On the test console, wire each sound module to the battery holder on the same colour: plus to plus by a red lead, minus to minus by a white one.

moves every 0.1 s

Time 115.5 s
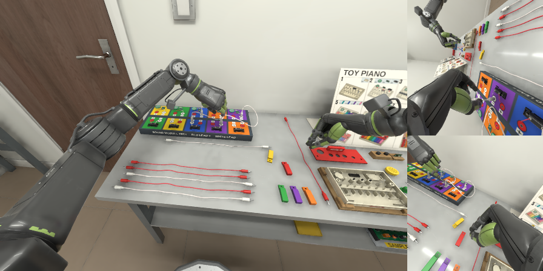C542 R581584330462593499496500600000t513538623i519549625m507544568r490541561l478541555e633553238 L517591376532584545417502555009t515470624i515435625m506457573r490459565l479460559e437566315 E506542

R451503501500501503500t501492500i499513502m500500504r500500502l500500502e496496520 L468492494489483496500t500496500i500504500
R439504501500501503500t500487501i498519502m500500506l500500502e493495529 L460490494487479494500t500497500i500505500
R438504501500502503500t500489501i498517501r499500502l500500502e490494534 L459490493487478494500t500497500
R439506501500502504500t500495500i498509498r499500502l500500502e487495537 L460490493487479494500t500497500i501505500
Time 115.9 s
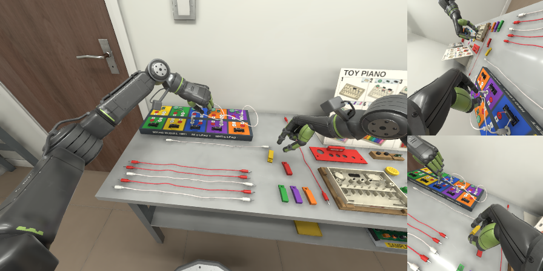C542 R559586330459591499499501600011t513527624i517564627m507543574r490541563l478540557e631551249 L502588374526589538405516528002t515466624i516441626m506457575r490459566l479461560e421569311 E506542

R440505501500502505500t501500500i499502499r500500502 L461489493486479494500t500497500i501505500
R439505501500502504500i499499499l500500501 L460490493486478494500t500497500i501505500
R439505501500502504500r500499501 L460489494487478495500t500496500i500505500
R439505501500502504500t500501501i499499500r500499501l501499501 L460491493486479495500t500498500i500503499m500500499r500500499l500500499e469494482
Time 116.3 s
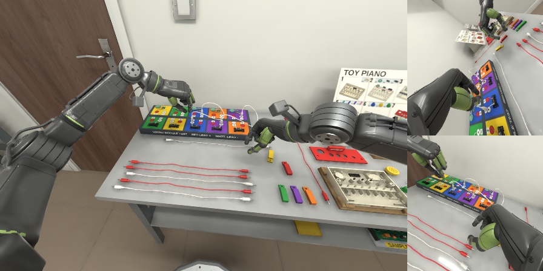C542 R533589331453588499501501600012t514527624i516566626m507544574r490541565l478540559e622550268 L485583372522593528404525492000t515462624i517447626m506457575r490459566l479461560e406569304 E506542

R439505501500502504500 L461492492486479494500t500496499i500505498m500500497r500500497l500500498
R440505501501502504500e461502543 L461495490487479494500t500495499i501506498l500500497
R440505501501502504500t501501500e455502541 L462499487487479495500t500493499m500500497r500500497
R440505501500502504500e452506538 L463503482486478495500m500500498l500499498
